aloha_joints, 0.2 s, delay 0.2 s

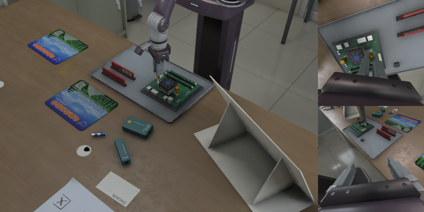R joints 57 23 41 122 67 51 -9, 275 -221 157, 40 70 -59, 88 -48 2, 94. L joints -3 35 30 87 1 29 161, 468 167 99, -1 -1 -100, -36 -93 1, 14. Torso joints 704. Base. Camera 1269 980 1002, -51 -51 -69, -71 70 0
[-0.049, 0.604, 0.528, 1.511, 0.017, 0.502, 2.807, 0.15, 0.989, 0.406, 0.713, 2.130, 1.173, 0.897, -0.148, 1.00, 0.704, 0.000, 0.000, 0.000]

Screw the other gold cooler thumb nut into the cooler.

[-0.051, 0.618, 0.537, 1.506, 0.002, 0.479, 2.869, 0.08, 0.989, 0.406, 0.713, 2.130, 1.173, 0.896, -0.149, 1.00, 0.705, 0.000, 0.000, 0.000]
